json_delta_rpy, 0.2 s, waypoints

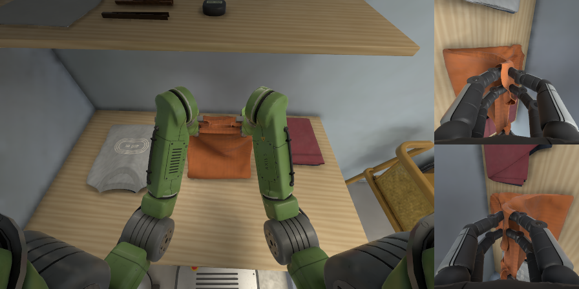R 538 -108 221, 54 0 -84, -84 0 -54, 0, tips 18 -9 147, 18 7 147, -18 5 147, -18 -12 147. L 539 88 221, 53 0 -85, 85 0 53, 0, tips 18 7 143, 18 -4 147, -18 -4 147, -18 11 147. Base. Head 0 54. Camera 105 0 714, 58 0 -81, 0 -100 0

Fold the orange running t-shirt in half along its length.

{"right": {"position": {"x": 12.9, "y": 1.1, "z": -10.0}, "rotation": {"roll": 0.0, "pitch": 1.6, "yaw": 0.0}, "thumb": {"thumb_x": 0.0, "thumb_y": 37.3, "thumb_z": -25.8}, "index": {"index_x": 0.0, "index_y": -46.5, "index_z": -41.3}, "middle": {"middle_x": 0.0, "middle_y": -46.1, "middle_z": -41.0}, "ring": {"ring_x": 0.0, "ring_y": 48.5, "ring_z": -38.2}}, "left": {"position": {"x": 13.1, "y": 0.8, "z": -9.9}, "rotation": {"roll": 0.0, "pitch": 1.3, "yaw": 0.0}, "thumb": {"thumb_x": 0.4, "thumb_y": -28.4, "thumb_z": -18.8}, "index": {"index_x": 0.0, "index_y": 44.9, "index_z": -40.1}, "middle": {"middle_x": 0.0, "middle_y": 47.5, "middle_z": -42.3}, "ring": {"ring_x": 0.0, "ring_y": -48.9, "ring_z": -38.9}}}
